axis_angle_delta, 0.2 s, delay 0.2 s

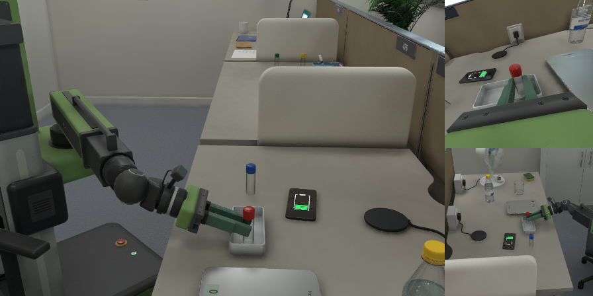R 79 -798 46, 67 -66 -35, -71 -71 0, 21. Camera -510 -1401 569, 61 70 -38, 75 -66 -1

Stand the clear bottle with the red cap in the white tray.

position: 0.1 0.0 0.0; rotation: 0.96 -0.25 0.11 0.1; gripper: 3.7
